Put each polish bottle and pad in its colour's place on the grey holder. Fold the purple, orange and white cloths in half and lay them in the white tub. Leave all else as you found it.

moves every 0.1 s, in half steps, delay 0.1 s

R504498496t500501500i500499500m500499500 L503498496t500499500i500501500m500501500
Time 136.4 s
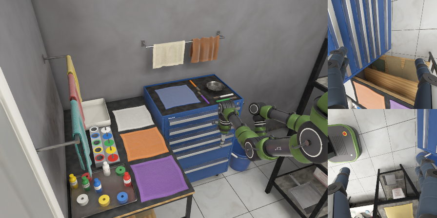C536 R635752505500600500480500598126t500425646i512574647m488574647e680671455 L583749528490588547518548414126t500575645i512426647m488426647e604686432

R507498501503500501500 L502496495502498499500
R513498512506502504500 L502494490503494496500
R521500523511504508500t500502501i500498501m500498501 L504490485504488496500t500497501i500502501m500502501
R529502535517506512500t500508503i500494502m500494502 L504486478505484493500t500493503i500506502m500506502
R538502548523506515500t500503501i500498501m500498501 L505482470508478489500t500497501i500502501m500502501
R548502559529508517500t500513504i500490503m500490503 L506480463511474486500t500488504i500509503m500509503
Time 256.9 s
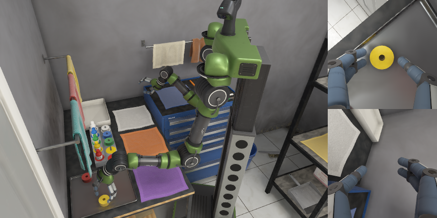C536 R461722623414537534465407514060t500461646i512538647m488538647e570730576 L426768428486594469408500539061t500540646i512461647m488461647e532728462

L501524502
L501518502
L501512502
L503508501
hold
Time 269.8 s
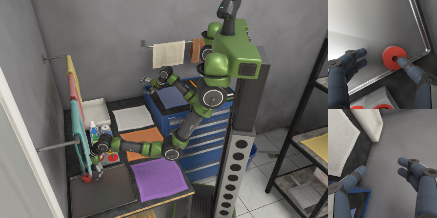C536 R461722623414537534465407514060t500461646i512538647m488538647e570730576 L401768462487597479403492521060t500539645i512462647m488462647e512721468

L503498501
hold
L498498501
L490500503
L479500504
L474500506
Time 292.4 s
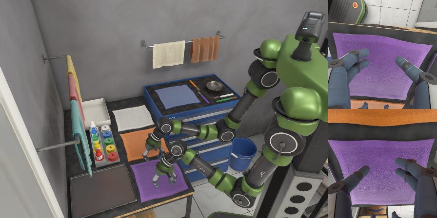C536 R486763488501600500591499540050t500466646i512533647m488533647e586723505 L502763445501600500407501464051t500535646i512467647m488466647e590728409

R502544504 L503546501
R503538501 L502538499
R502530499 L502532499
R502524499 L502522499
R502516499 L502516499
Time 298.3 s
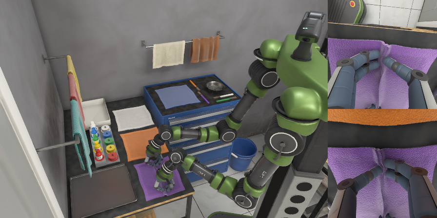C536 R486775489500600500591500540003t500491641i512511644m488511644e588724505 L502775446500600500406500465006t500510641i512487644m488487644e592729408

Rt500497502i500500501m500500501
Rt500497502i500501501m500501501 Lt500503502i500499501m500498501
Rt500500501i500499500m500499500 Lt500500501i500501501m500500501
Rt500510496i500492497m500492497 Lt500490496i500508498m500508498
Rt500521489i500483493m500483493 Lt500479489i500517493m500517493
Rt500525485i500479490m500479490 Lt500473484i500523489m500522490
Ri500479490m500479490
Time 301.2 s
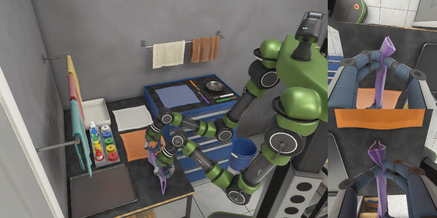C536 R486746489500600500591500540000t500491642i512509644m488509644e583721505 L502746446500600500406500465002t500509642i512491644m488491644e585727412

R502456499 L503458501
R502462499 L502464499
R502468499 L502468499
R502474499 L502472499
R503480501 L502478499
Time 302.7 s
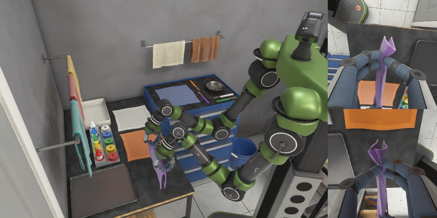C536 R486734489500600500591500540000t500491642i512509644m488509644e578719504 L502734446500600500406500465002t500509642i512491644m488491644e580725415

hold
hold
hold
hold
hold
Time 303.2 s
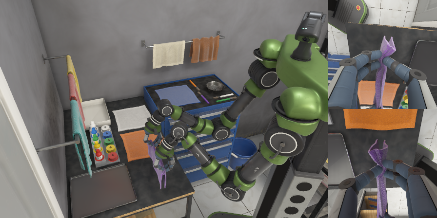C536 R486734489500600500591500540000t500491642i512509644m488509644e578719504 L502734446500600500406500465002t500509642i512491644m488491644e580725415

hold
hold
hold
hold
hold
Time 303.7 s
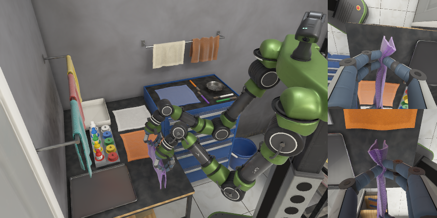C536 R486734489500600500591500540000t500491642i512509644m488509644e578719504 L502734446500600500406500465002t500509642i512491644m488491644e580725415

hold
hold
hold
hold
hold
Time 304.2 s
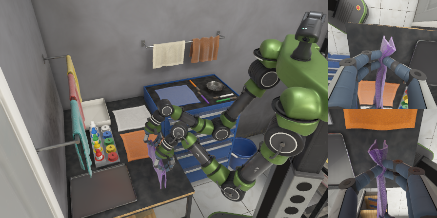C536 R486734489500600500591500540000t500491642i512509644m488509644e578719504 L502734446500600500406500465002t500509642i512491644m488491644e580725415

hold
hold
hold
B503494500
B509485499
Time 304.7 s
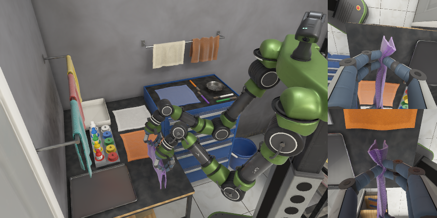C536 R486734489500600500591500540000t500491642i512509644m488509644e578719504 L502734446500600500406500465002t500509642i512491644m488491644e580725415

L502498504 B516473498
B522463498
B527453497
B530447497
B533443496
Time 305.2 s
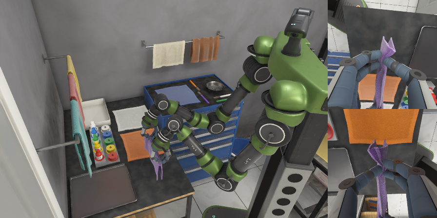C536 R480734505500600501592500540000t500491642i512509644m488509644e572719520 L495734462500600500406500465002t500509642i512491644m488491644e574725431

B534441497
B533442497
B531445497
B528451496
B525458497
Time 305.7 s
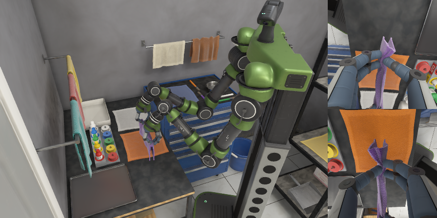C536 R469734540500600500592500539000t500491642i512509644m488509644e561719553 L484734496500600500406500466002t500509642i512491644m488491644e562725463

B519467498
B513478499
B506490499
hold
hold
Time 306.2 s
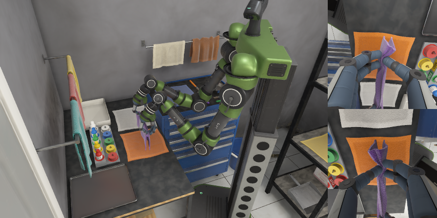C536 R463734558500600500592500538000t500491642i512509644m488509644e556719569 L478734514500600499406500467002t500509642i512491644m488491644e556726480

hold
hold
hold
hold
hold
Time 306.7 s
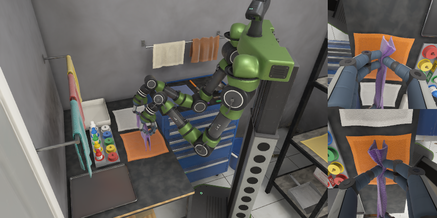C536 R463734556500600501592500538000t500491642i512509644m488509644e556719569 L478734512500600500406500467002t500509642i512491644m488491644e556725479

hold
hold
hold
hold
hold
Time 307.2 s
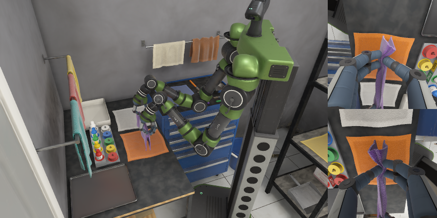C536 R463734556500600501592500538000t500491642i512509644m488509644e556719569 L478734513500600500406500467002t500509642i512491644m488491644e556725480

hold
hold
hold
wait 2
B504500500
B514500501
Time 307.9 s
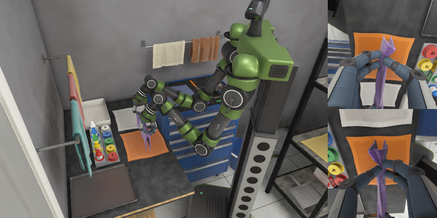C536 R463734556500600500592500538000t500491642i512509644m488509644e556719569 L478734513500600500406500467002t500509642i512491644m488491644e556725480

B527501502
B539502502
B546502502
B549502502
B547502503
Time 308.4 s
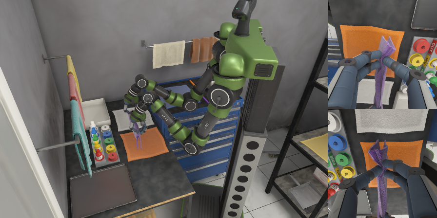C536 R446734558500600500592500539000t500491642i512509644m488509644e541719571 L461734514500600500406500467002t500509642i512491644m488491644e541725481

B541501502
B532501502
B519501501
hold
hold
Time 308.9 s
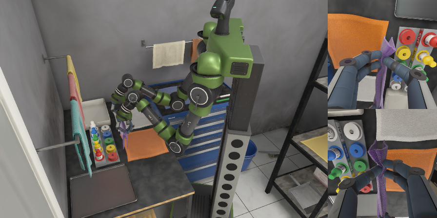C536 R429734559500600500592500539000t500491642i512509644m488509644e522719573 L444735516500600500406500466002t500509642i512491644m488491644e523726483

hold
hold
hold
hold
hold
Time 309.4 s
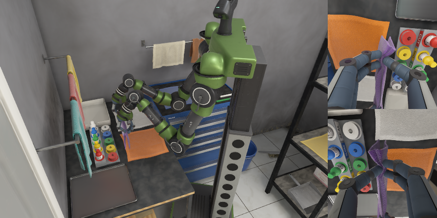C536 R430734559500600500592500539000t500491642i512509644m488509644e522719573 L445734516500600500406500466002t500509642i512491644m488491644e523725483

hold
hold
hold
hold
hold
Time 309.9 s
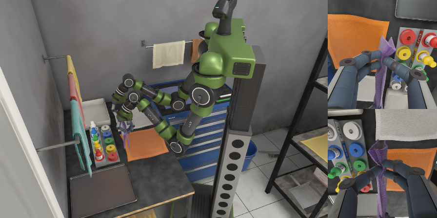C536 R430734559500600500592500539000t500491642i512509644m488509644e522719573 L445734516500600500406500466002t500509642i512491644m488491644e523726483

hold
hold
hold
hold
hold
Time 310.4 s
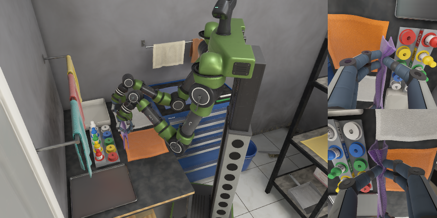C536 R429734559500600500592500539000t500491642i512509644m488509644e522719573 L445734516500600500406500466002t500509642i512491644m488491644e523725484

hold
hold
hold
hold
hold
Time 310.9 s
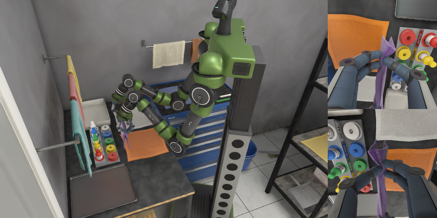C536 R429734559500600500592500539000t500491642i512509644m488509644e522719573 L445734516500600500406500466002t500509642i512491644m488491644e523725483

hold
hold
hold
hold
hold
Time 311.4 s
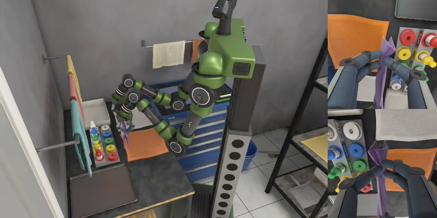C536 R430734559500600500592500539000t500491642i512509644m488509644e522719573 L445734516500600500406500466002t500509642i512491644m488491644e523725483

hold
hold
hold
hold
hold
R501498506 L501498506
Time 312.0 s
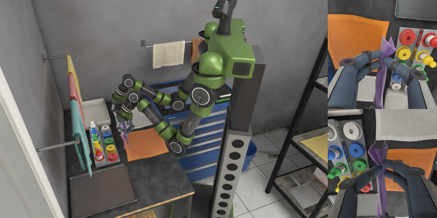C536 R430734559500600500592500539000t500491642i512509644m488509644e522719573 L445734516500600500406500466002t500509642i512491644m488491644e523725483

R497498513 L498498514
R496496522499502503500 L496496522
R491496531 L493494530499502503500
R488494539499504503500 L490494538
R488494547499504503500 L489494546500502504500
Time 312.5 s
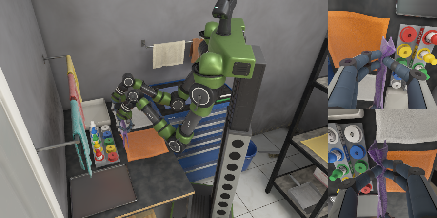C536 R429734562499600500592501539000t500491642i512509644m488509644e522719574 L444734519500600500406500466002t500509642i512491644m488491644e522725485

R485492555499504503500 L486492556500502504500
R481492561497504504500 L485492564498502505500
R477490570498504505500 L481490570498502505500
R476492577498504505500 L480490575498502505500
R475490580498506505500 L477490579500504504500
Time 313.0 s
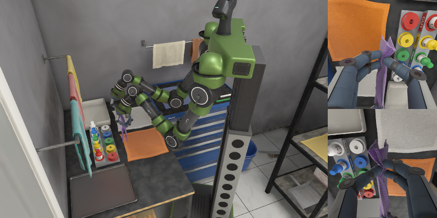C536 R425733574497600499593503536000t500491642i512509644m488509644e519718579 L440733531497600499405496468001t500509642i512491644m488491644e518722492

R476490581498506505500 L478490581500504504500
R475488580498506505500 L476490581498504505500
R473490581499506507500 L476490581499502507500
R470490578499506507500 L472490579497504508500
R465490578498508510500 L469490576498506510500
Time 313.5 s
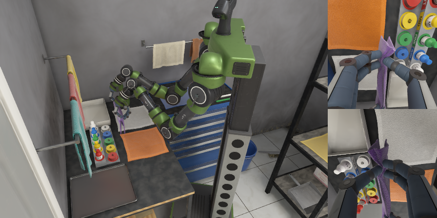C536 R419731591493600498594507532000t500491642i512508644m488509644e516715585 L435731548493600497405493470001t500509642i512491644m488491644e512716502

R461490573497508513500t500524485 L463490573499506512500
R455490572496508515500 L457490571498508514500
R454490568496510515500 L454490568499508516500
R454490568497510517500 L453490566497508517500
R453490566497510517500 L453490566497508517500
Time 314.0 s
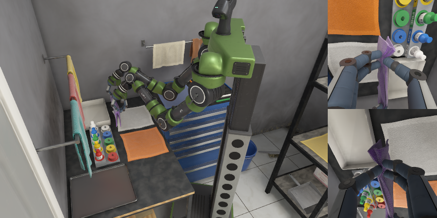C536 R410729607485599496595516527000t500491642i512508644m488509644e512711592 L426729564485599496405485475001t500509642i512491644m488491644e507709512

R454490568497510517500 L453490566497508517500
R455490563496508515500 L455490563496508515500
R460490558498508514500 L459492556498508514500
R464492549497508513500 L464492549498508514500
R469492545499508512500 L468492543499506512500
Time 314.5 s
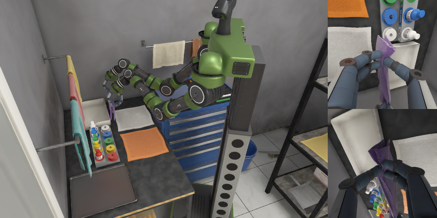C536 R399728621474596495594526520000t500491642i512508644m488508644e508707599 L416728578475597494405474480001t500509642i512491644m488491644e502700521

R473492536498506510500 L473492536499506512500
R478492531500504509500 L477494530
R483494524499504507500 L482496522499504507500m500519491
R488496517 L488496515
R494496510500502504500 L493498508500502504500
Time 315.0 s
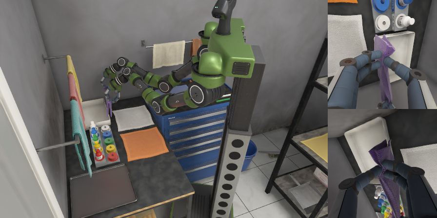C536 R393727629468595495593533516000t500491642i512508644m488508644e505703603 L410727587468595494407468484001t500510642i512491644m488492644e499693526

R497496504
hold
hold
hold
hold
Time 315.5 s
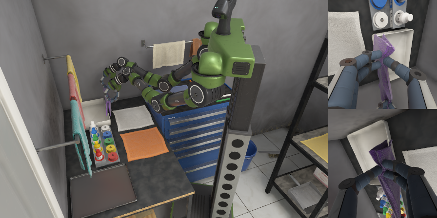C536 R392727631466594495593534515000t500491642i512508644m488508644e505702603 L409727588466594495407466485001t500510643i512491644m488492644e499691527

L504496496
R503496496 L504496494
hold
hold
hold
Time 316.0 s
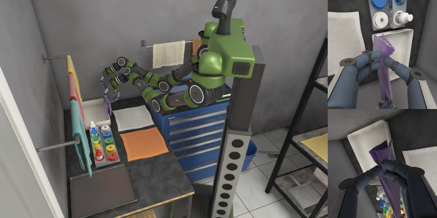C536 R392727631466594495593534515000t500491642i512508644m488508644e505702603 L409726588466594495407466485001t500510643i512491644m488492644e499692527

hold
hold
hold
R501496497
Re493502504 Le495506503
Re491508504 Le495512503
